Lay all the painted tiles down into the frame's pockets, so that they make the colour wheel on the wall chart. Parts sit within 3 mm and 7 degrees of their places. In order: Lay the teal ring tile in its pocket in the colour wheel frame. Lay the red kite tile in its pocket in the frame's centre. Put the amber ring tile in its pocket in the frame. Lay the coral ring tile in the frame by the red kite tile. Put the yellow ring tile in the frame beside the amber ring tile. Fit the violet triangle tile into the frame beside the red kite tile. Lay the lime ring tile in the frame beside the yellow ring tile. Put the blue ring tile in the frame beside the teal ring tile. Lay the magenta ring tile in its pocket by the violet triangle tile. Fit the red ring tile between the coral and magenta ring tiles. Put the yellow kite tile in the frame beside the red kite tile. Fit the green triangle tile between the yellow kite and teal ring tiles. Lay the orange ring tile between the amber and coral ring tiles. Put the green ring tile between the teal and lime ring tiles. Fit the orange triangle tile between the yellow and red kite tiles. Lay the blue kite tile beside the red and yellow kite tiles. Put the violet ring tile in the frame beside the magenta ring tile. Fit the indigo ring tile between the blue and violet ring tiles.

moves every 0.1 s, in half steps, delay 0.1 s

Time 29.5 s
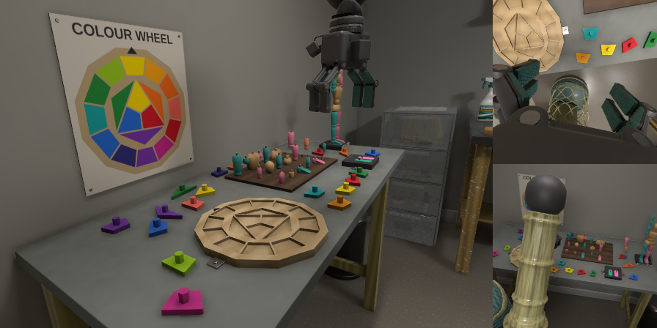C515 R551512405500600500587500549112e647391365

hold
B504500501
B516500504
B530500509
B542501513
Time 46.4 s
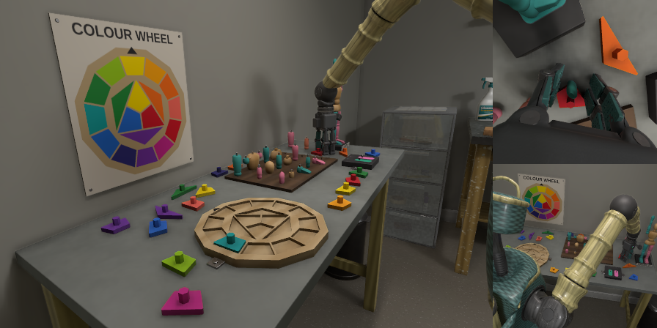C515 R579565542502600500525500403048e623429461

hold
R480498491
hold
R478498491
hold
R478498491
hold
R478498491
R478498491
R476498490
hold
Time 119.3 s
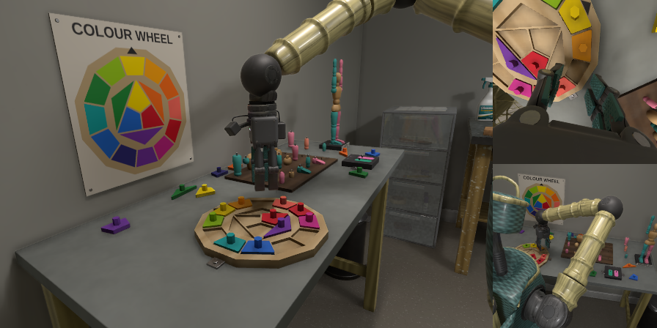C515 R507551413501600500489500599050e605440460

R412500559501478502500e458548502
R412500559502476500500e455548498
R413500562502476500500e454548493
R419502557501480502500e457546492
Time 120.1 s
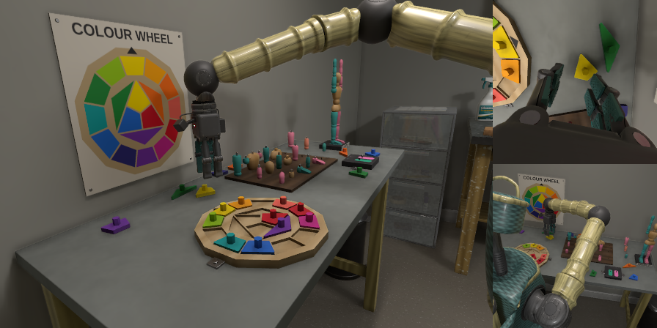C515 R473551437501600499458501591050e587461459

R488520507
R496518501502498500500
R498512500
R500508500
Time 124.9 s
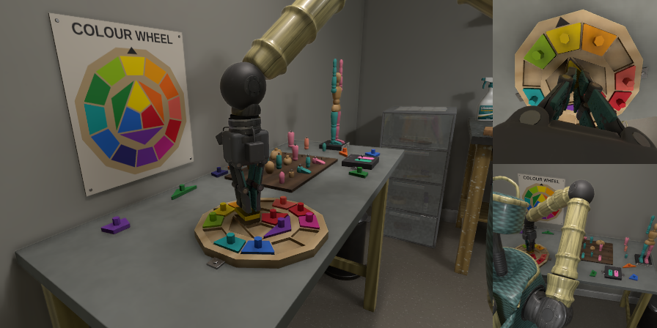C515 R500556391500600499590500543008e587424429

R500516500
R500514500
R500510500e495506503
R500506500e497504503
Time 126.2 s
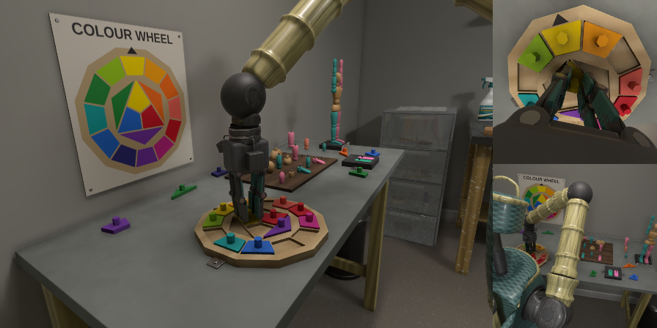C515 R500560391500600499591500542022e585426429

R498468501
R491460512e518492510
R480460524500498500510e515500516
R464476539e504514519
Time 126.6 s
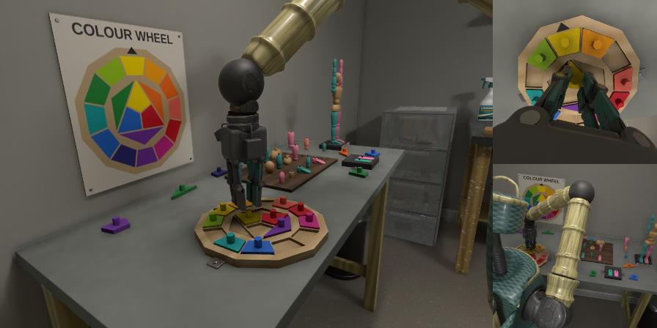C515 R499553393500600500591500542022e588423430

R451492552500498500500e490528524
R441500564e483538527
R436500571502498500500e480542524
R435500573502496500500e478546522
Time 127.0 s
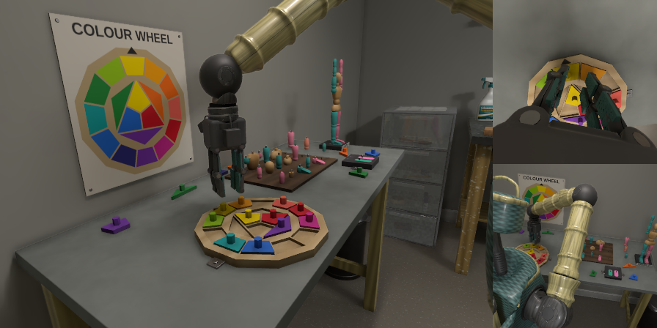C515 R487551405500600499590500544032e586429435

R433500572e475546517
R433502572500498502500e474548514
R433502572e472550512
R433500572502498500500e470552507
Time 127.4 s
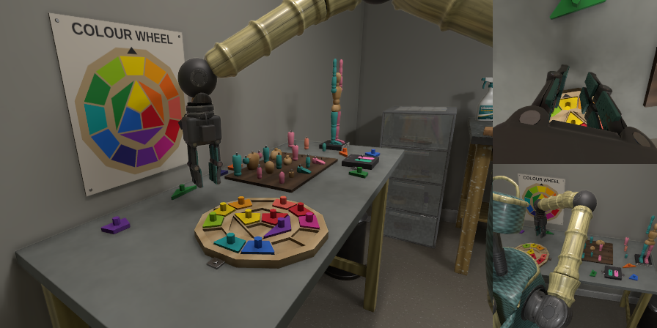C515 R471551423500600499589500546032e579443440

R436500569502496500500e467552502
R442500560e469548499
R453500552501498502500e472542497
R464506539e478534497
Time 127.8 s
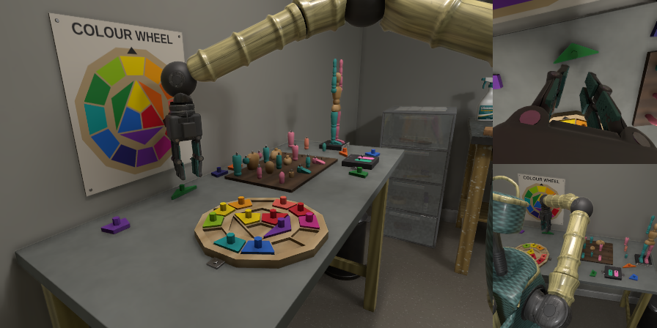C515 R459551436501600499588500547032e574452441

R476512525e482528498
R487516513
R495520505
R498516501
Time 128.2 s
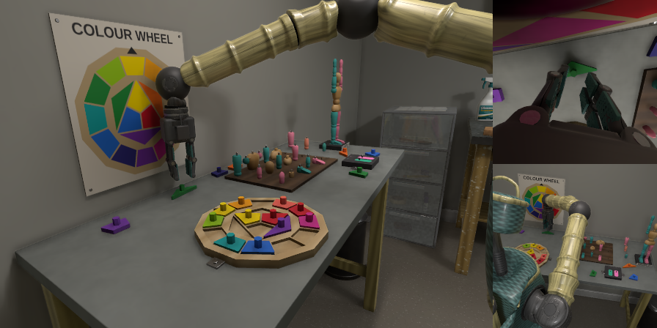C515 R455554441500600499588500548032e570459440

R498510500
R500504498
hold
hold
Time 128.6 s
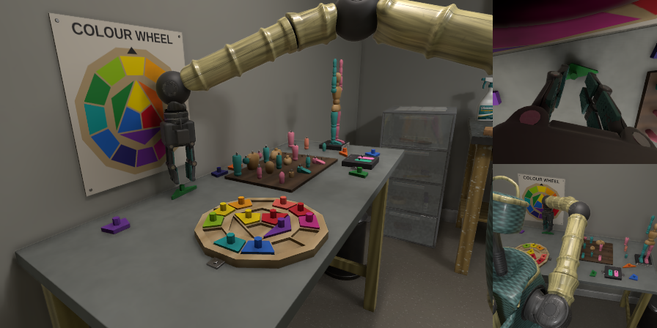C515 R455556441500600500588500548032e569460440

hold
R496510501500498500493
R493520502
R496524501
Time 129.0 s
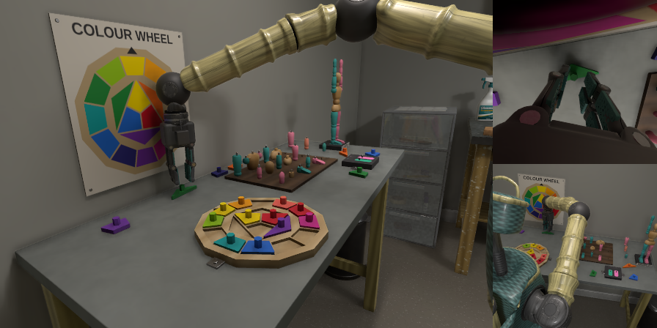C515 R454558441500600500587500549025e568462440

R498522500
R500516500
R500510500500500500475
hold
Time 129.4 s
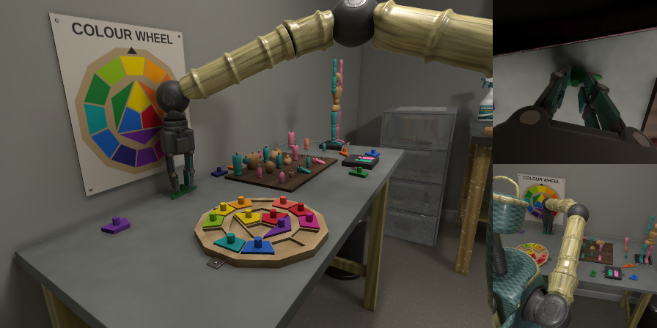C515 R454562441500600500587500549022e568463440

hold
R500500500
R500498500
R500484500
R502468499e506486501
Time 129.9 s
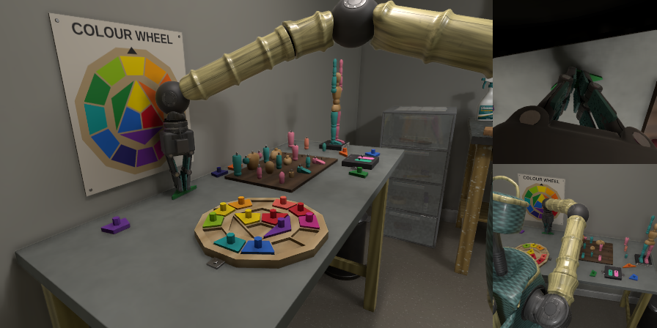C515 R454562441500600500587500549008e567464440

R509456488500494500500e514474503
R519454472500486500500e520462503
R532458450500478500500e526452502
R544466435500470498500e532450504
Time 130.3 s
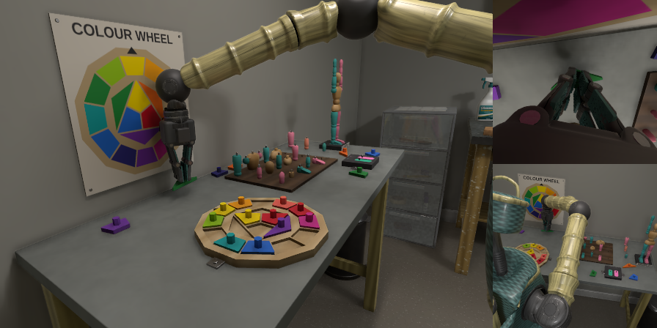C515 R456554438500600500585500553008e570458440

R555480425500464498500e534452506
R559494415498462500500e531458507
R560500412498460500500e528466505
R560500414499458498500e524470502
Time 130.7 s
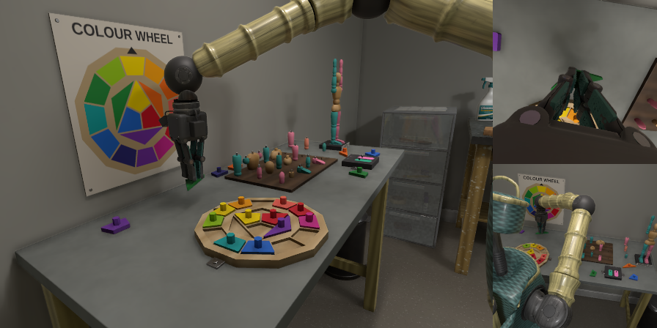C515 R467549422499600500568500573008e578446441

R560500412499458498500e520474501
R560500414500460500500e518476502
R562500412500460500500e516480500
R560500414499460498500e511482496
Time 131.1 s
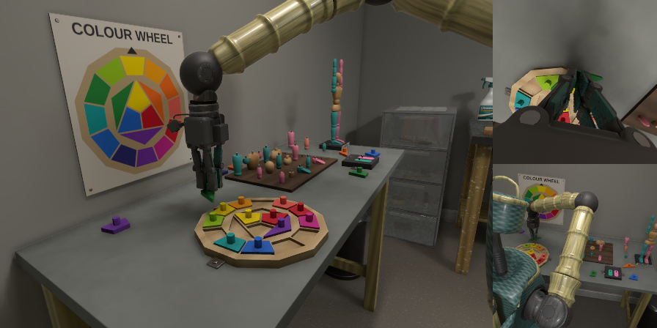C515 R482549400499600501539500592008e584438441

R553500424499464498500e507486496
R544500436498470500500e505490497
R532508454498478500500e500498498
R520514470498486500500e495504497
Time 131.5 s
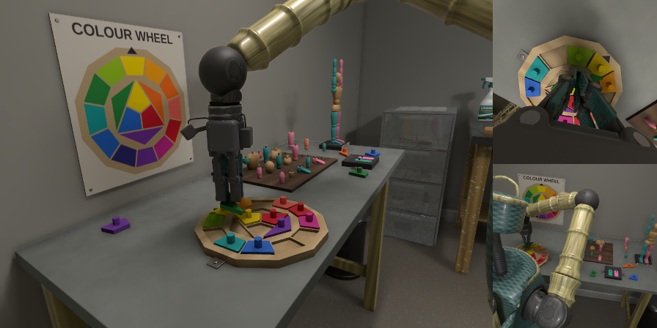C515 R492549386500600500516500599008e585436440

R510522482500492498500e490510498
R506524493500496500500
R503520497
R500512500500500500500
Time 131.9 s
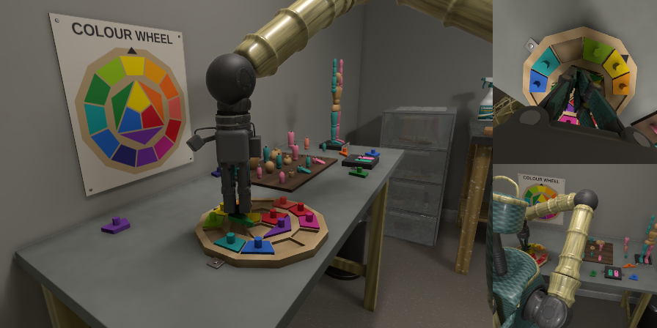C515 R495554381500600500509500600008e583437440

R500506500
hold
hold
hold
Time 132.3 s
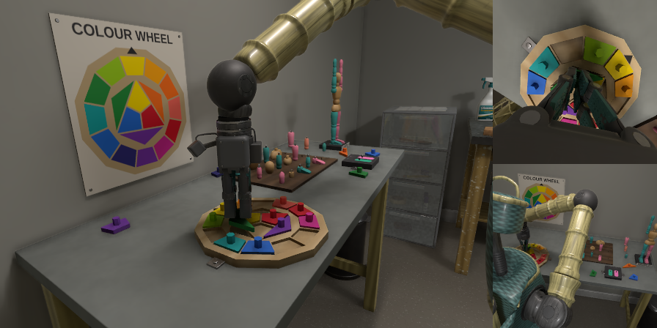C515 R495555381500600500509500600008e583438440

R498506500
R498514500498500500500
R500516498
R502514500
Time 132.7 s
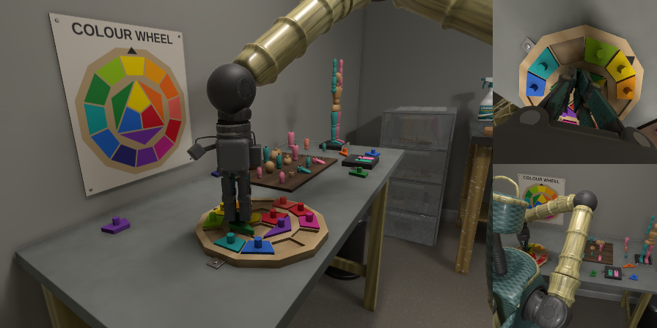C515 R495557381500600499508501600008e582439440

R502512500
R500512500
hold
hold
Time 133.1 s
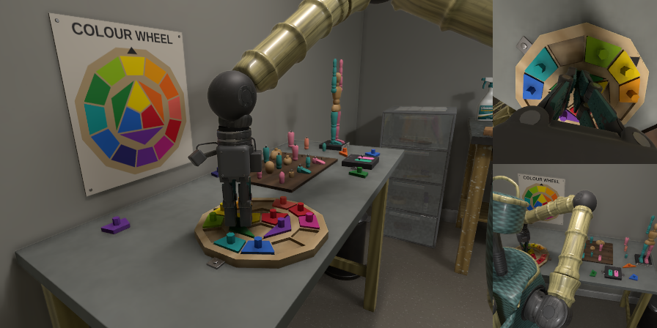C515 R495560381500600499508501600008e581440440

R500502500500500500514
hold
hold
hold
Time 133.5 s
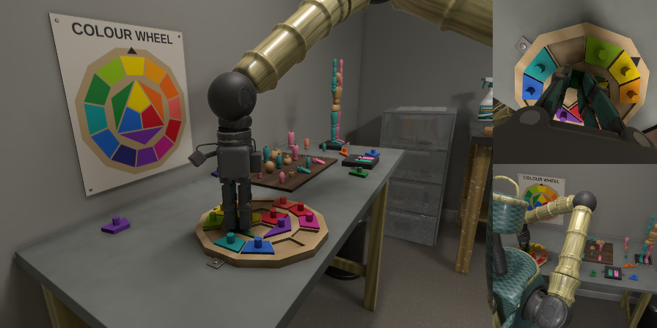C515 R495560381500600499508501600022e581440440

R500496500
R500484500
R500470502e511490505
R497456514502504500500e519486509
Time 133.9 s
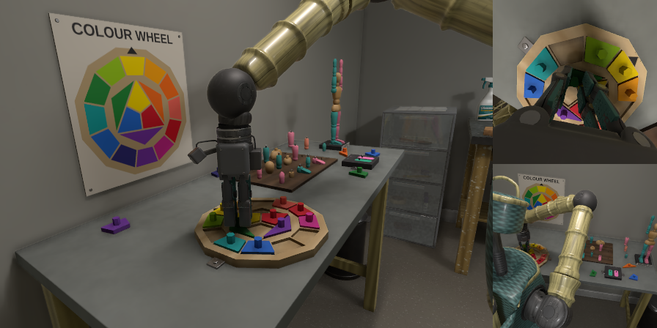C515 R495558381500600499508501600022e582439439

R495452532502508500510
R489462555502512500500
R483474578503518503500
R482482594503520503500e527496523
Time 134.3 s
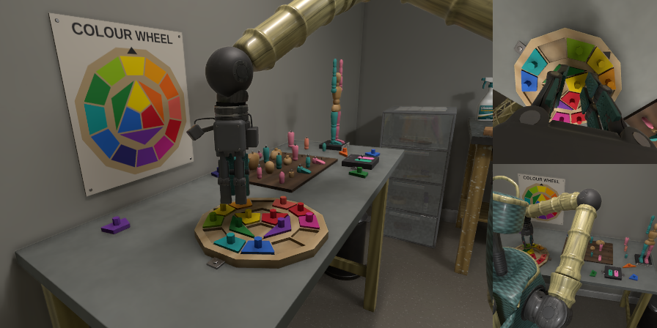C515 R493549391499600501516499599032e587436442

R482482603505522503500e528502527
R481480606505524503500e527500523
R481480604505524503500e524498520
R484480603505522505500e524498520
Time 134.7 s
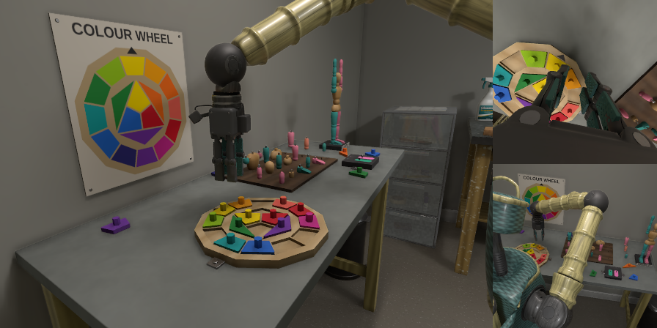C515 R489544416497600504535497594032e594435448

R485482605505522505500e522500518
R487482606505524505500e521502517
R487482604505524505500e519504517
R489480604505524505500e519504517
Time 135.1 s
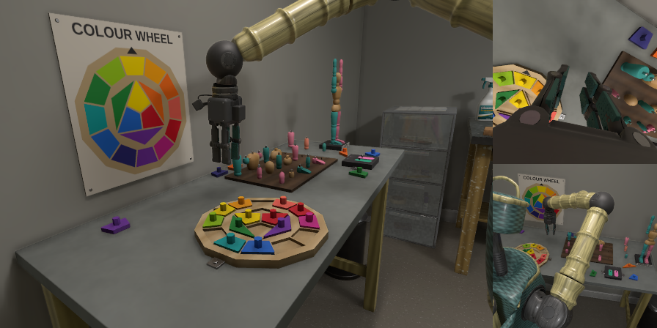C515 R486541437495600508549496587032e598436452

R493482605505524505500e517506516
R495486606503522505500e516508518
R499490607502522507500e516510518
R501494607504524507500e516512520
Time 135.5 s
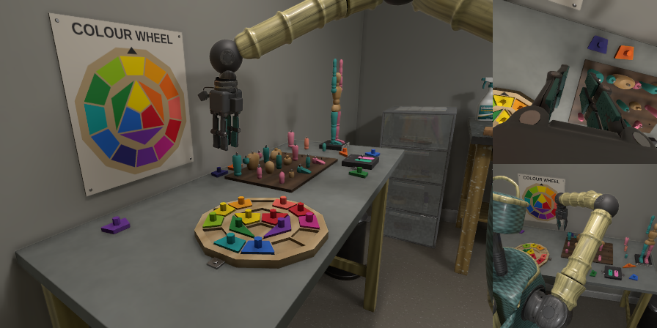C515 R485537461493599511564496577032e602438456

R506500604504524507500e514516520
R510514603504522507500e513520522
R514530598505520505500e511526523
R516542580503518505500
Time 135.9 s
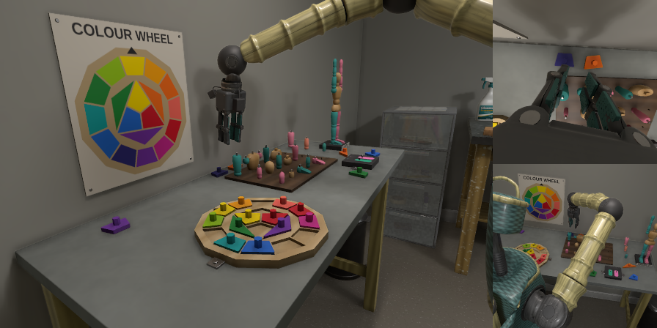C515 R487539485490598515577498564032e605442461

R513550559501514504500
R509550539501510502500
R506544526501506502500
R505534514
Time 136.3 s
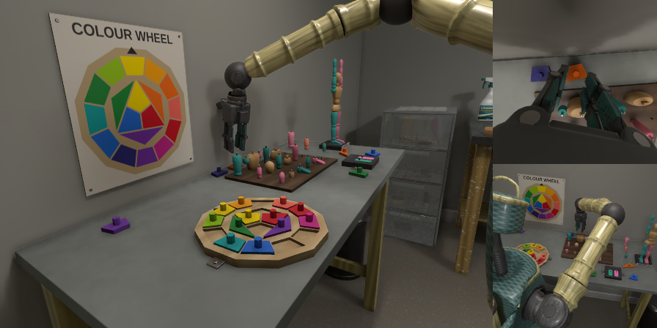C515 R489549497489598516583500556032e606448465

R505526505e500514508
R500518500502500500500e499510506
R499512498
hold
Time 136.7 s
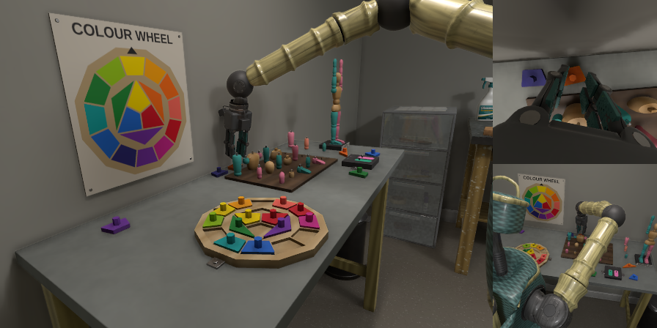C515 R490555498489598517583500556032e605451467

hold
hold
R496510499500502500493
R494520501
R494526501
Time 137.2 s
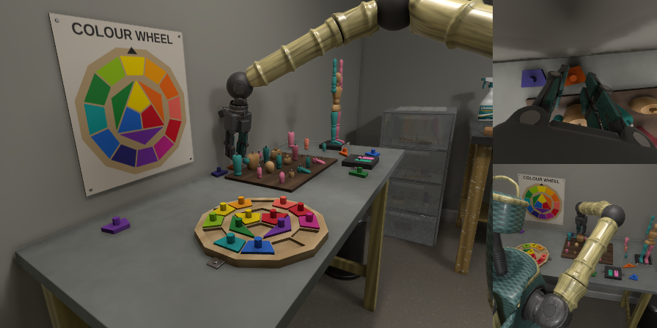C515 R489556498489598517583500555032e605452467

R496522501
R498516500
R500508500500502500475
R500504500
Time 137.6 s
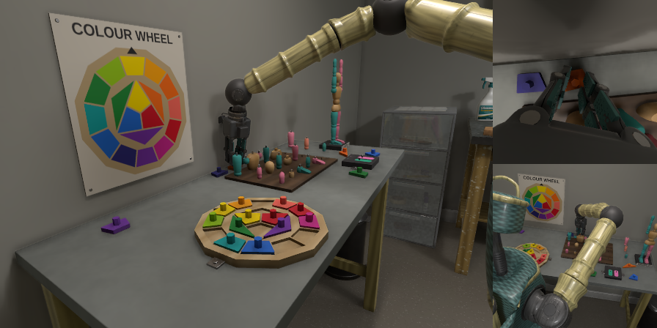C515 R488561498489598517584500555022e602454467

hold
hold
R500498498
R500486498
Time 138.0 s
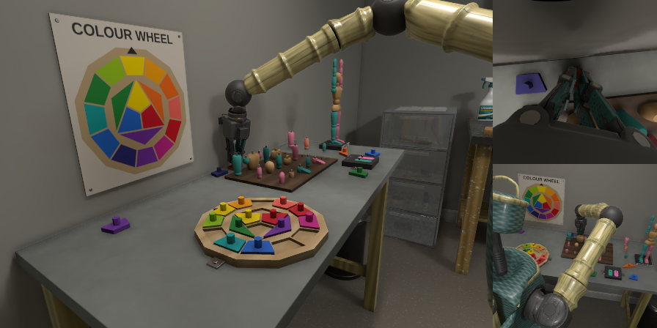C515 R488561498489598517584500554008e602454467

R500470498500498500500
R502454490500494500500e515482499
R504446482500488498500e521478499
R506436475499482496500e522470495
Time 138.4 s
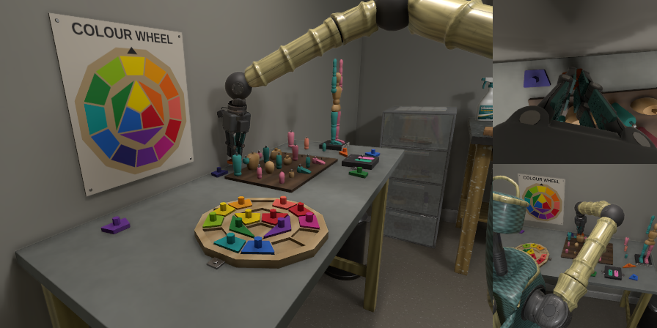C515 R489554497489598517582500557008e604451466

R507426463497478495500e526464494
R513426447497468495500e530462495
R516432434497458495500e533466498
R519448422498450493500e533474502
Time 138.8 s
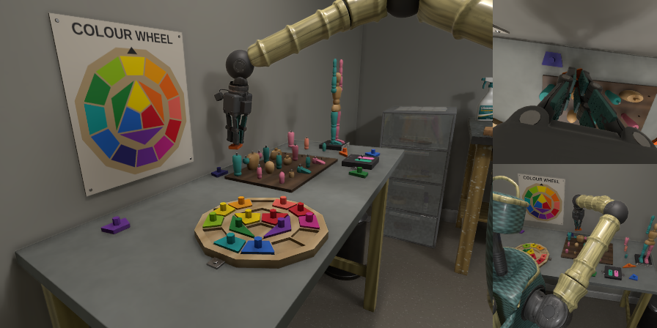C515 R491539487488598513568498573008e610444465

R521464412498442493500e530484505
R522480407496438493500e527492508
R523490405495438495500e522500511
R523506405495438495500e517510514
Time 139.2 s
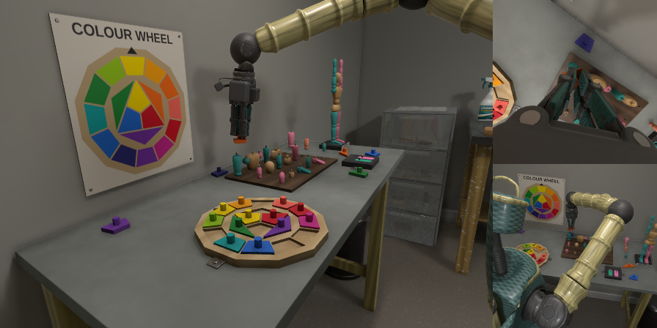C515 R496531468489599507530497595008e617439466

R522520407495438497500e511518515
R520530408494440499500e505522515
R522534409496440499500e502528519
R522534409496440501500e500530518
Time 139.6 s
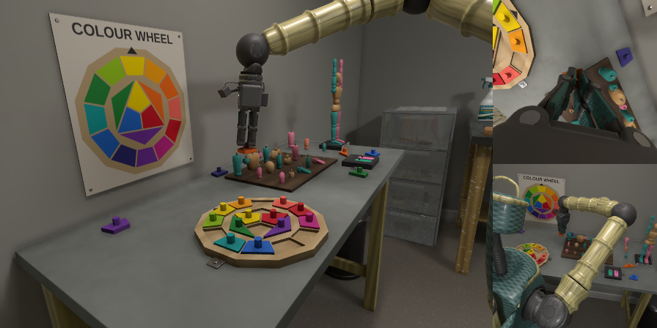C515 R500536447489599499484499599008e620441468

R522534409495440503500e498532518
R522534409495440503500e494536517
R519534410495442505500e490534514
R520532418495448505500e489532512
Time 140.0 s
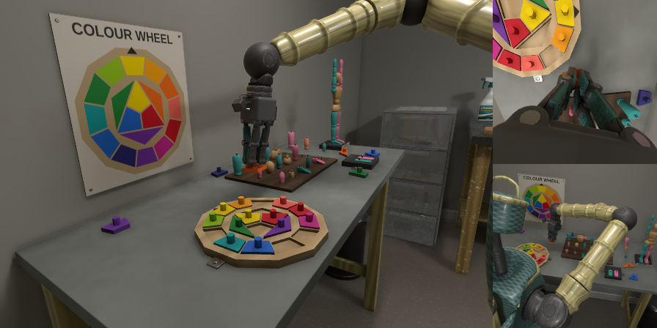C515 R505543427489599491442501581008e619448472

R517526430495456503500e487530509
R512526449497466503500e488528507
R508528467497478503500
R504528482498490501500
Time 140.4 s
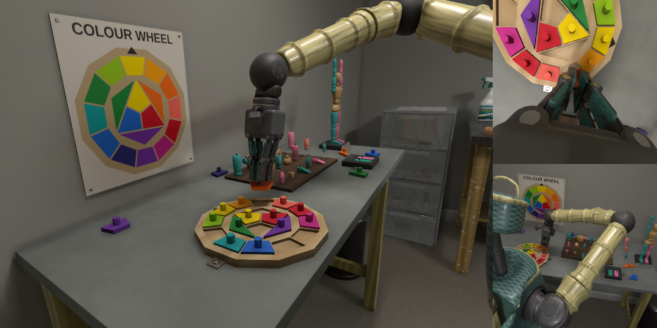C515 R508549413490598486420500560008e617454474

R501524494
R500516500500500500500
R500510500
hold
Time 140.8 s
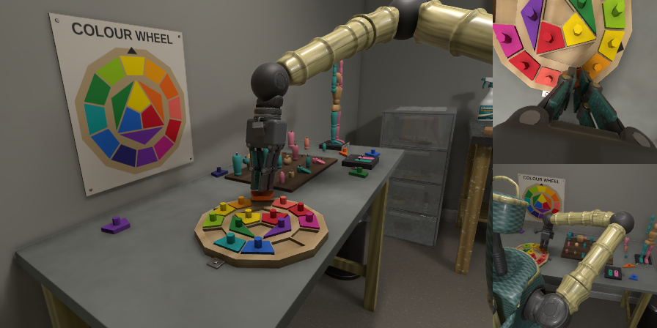C515 R509554412490598485418500557008e615456474

R498502500
hold
R500500500
hold
R500506500500500502500
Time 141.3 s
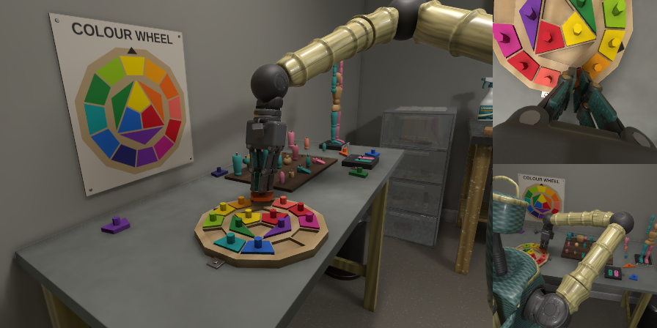C515 R509555412490598485418500557008e615457474

R500514500498500501500
R500516500498500501500
R500514500e501514506
R500512498
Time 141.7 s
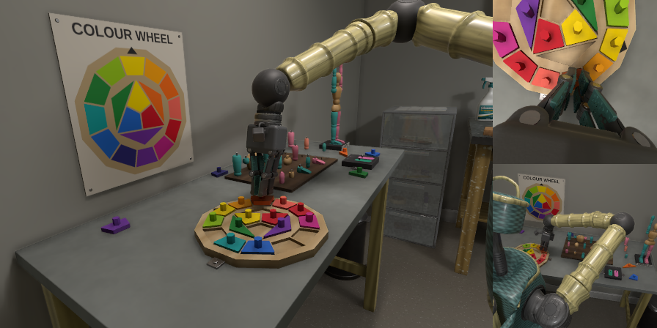C515 R509558412489598483418500557008e615459475

R500510500
R498508500
R498506500
hold
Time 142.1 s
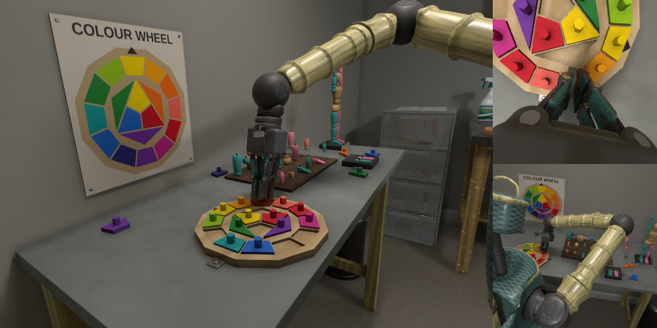C515 R509559412489598484418500557008e614460476

hold
R500502500500500500514
hold
hold
R500500498
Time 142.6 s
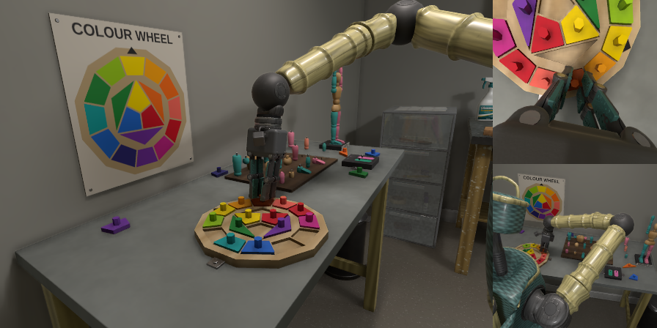C515 R509559412489598484418500557022e614460476

R500492498
R500476500
R507464506500502500500
R520462513500504498500e530482505
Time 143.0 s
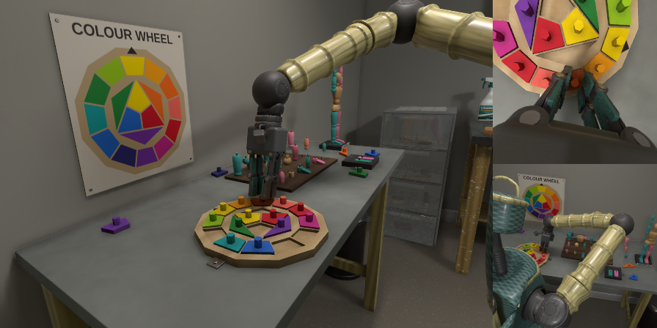C515 R509557412489598484418500557022e615458475

R537472525501510496528e544486513
R555486538501516496500e558482514
R568496549501520494500e570478515
R579500556504522493500e578482517
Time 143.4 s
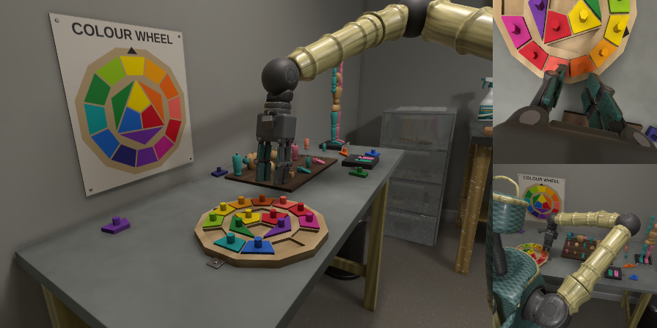C515 R517551417489598485423501564050e625454477

R585500559504524493500e585484516
R586500562504524493500e589484513
R586500562504524493500e588486509
R586500562504526493500e589488505
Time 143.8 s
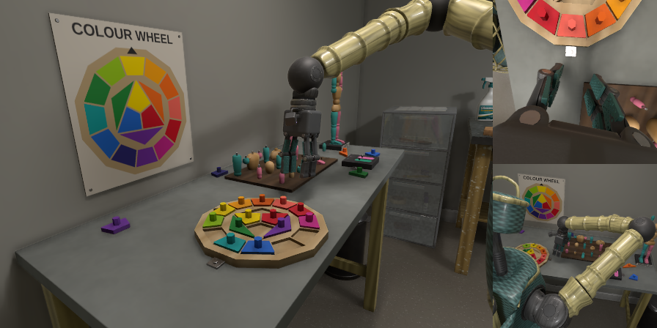C515 R537551432492599490437503578050e649450481

R586500560504526493500e590490503
R586498562504524493500e590492501
R586498562504524493500e589494497
R586500562504524493500e590498495
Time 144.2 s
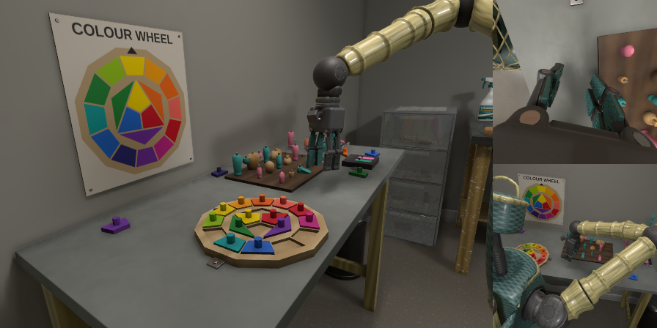C515 R554551444494600493452503587050e665449482

R584500561506524493500e588502492
R584500561506526493500e587504490
R579500556506524493500e581506489
R568500549505520495500e571508488
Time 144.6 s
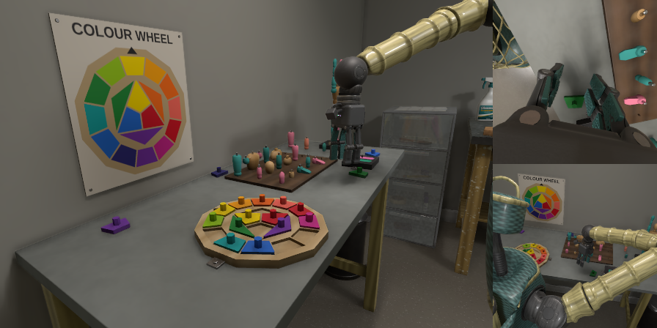C515 R573551458497600497469502595050e685449480

R552504539503516497500e554508490
R537508527503510497500e534508496
R522514518503506497500
R512518509
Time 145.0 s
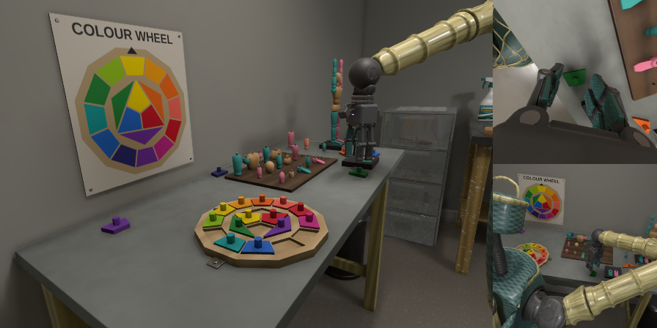C515 R586552467499600499481501598050e699452478

R503518503
R500514500
hold
R498502500
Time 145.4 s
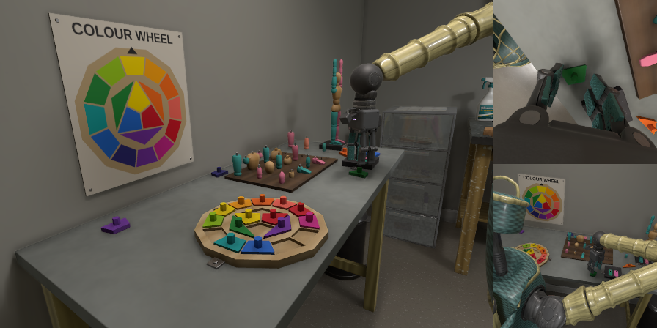C515 R587556468500600500483500598050e699453479

hold
hold
hold
R499508498500502500475
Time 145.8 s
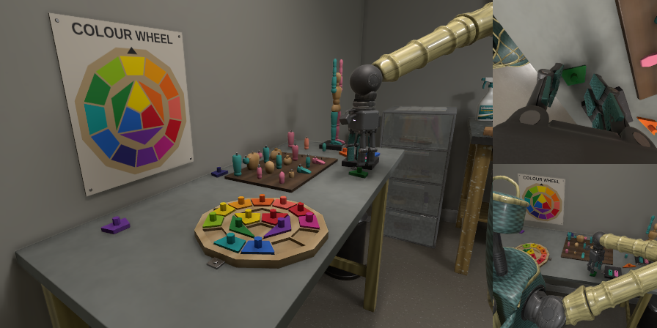C515 R587556468500600500482500598050e699453479

R500518498
R500524498
R500524498
R500518500
